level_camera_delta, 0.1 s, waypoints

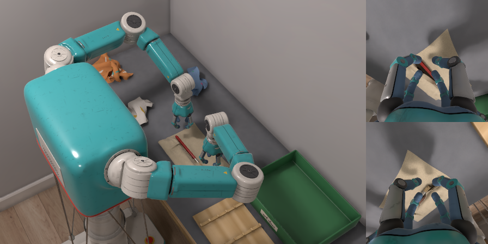R 136 1414 1031, -1 100 1, -92 -1 -40, 33, tips 0 -23 124, 23 0 123, 0 23 123, -23 0 123. L 24 1412 1209, 1 100 -1, 73 0 69, 32, tips 0 23 123, 23 0 123, 0 -23 123, -23 0 123. Base. Camera 1484, 1 76 65, 100 -2 0

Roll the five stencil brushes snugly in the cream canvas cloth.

R523496502501482499501t500500500i501500500m500500500r500500500 L511497521501516500500t500501501i500500500m500500501r500500501 B500500500
